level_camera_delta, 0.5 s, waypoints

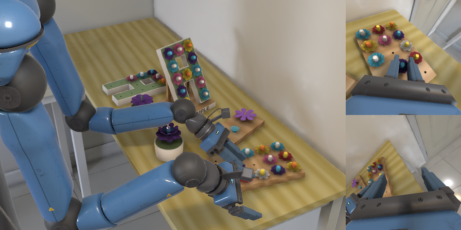R 177 793 825, 69 65 30, 5 38 -92, 94. L 180 869 1053, 74 60 -31, -39 0 -92, 25. Base. Camera 922, -1 55 83, 100 2 0

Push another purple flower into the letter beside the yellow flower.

R500500500 L500500500500500500484 B500500500
